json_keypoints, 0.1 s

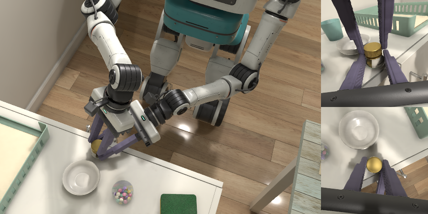R 671 -125 53, 32 -21 -93, -56 -83 0, 36. L 669 -124 18, 74 -62 -25, -64 -77 0, 41. Camera 1026 124 956, -51 -12 -85, -34 94 7
{"right": {"points": [633.1, -100.1, 164.0, 686.4, -102.1, 53.0, 655.5, -148.4, 52.9]}, "left": {"points": [579.5, -49.6, 48.1, 649.2, -147.4, 18.1, 688.3, -100.6, 18.3]}}

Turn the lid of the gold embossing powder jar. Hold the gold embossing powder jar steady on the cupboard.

{"right": {"points": [627.8, -112.4, 164.0, 677.8, -102.5, 52.9, 665.3, -146.7, 52.9]}, "left": {"points": [580.3, -48.4, 48.3, 651.7, -143.6, 18.2, 685.2, -104.6, 18.3]}}
